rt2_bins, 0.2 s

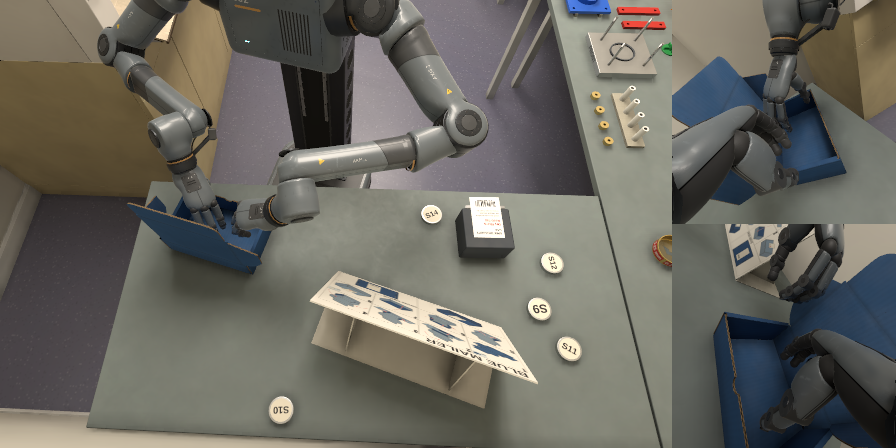R 475 -83 100, 7 -4 -100, 72 69 2, 80, tips 17 -1 124, 28 95 125, 6 95 125, -17 95 121. L 489 63 158, -10 -7 -99, -24 97 -5, 29, tips 17 -24 123, 26 -70 124, 6 -70 125, -15 -70 121. Base. Camera 813 360 1020, -39 -13 -91, -30 95 -1

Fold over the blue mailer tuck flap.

0 132 126 109 126 127 142 44 128 128 128 128 128 128 128 128 128 128 128 128 131 135 147 117 148 164 176 128 128 128 128 128 128 128 128 128 128 128 128 128 128 128
